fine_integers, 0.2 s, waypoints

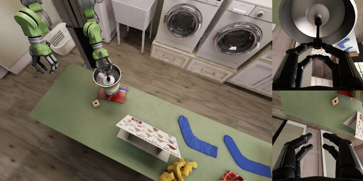R 682 78 452, 51 1 -86, -2 100 0, 28, tips 19 -22 147, 18 22 146, -18 22 146, -18 -22 146. L 619 382 354, 59 25 -77, -40 92 0, 17, tips 18 15 146, 18 -17 146, -18 -3 141, -18 6 142. Base. Camera 1100 555 1080, -43 3 -90, 0 100 3
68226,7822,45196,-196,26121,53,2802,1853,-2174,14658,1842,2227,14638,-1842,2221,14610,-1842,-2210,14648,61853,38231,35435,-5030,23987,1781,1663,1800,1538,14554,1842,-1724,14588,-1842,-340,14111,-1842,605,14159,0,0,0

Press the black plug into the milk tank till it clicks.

68253,7787,45217,-194,26118,61,2789,1854,-2141,14685,1842,2283,14670,-1842,2253,14619,-1842,-2219,14643,61852,38175,34530,-5027,23983,1777,198,1869,-1618,12768,1942,2671,11692,-1842,2625,12092,-1842,-2403,12136,4,3,0
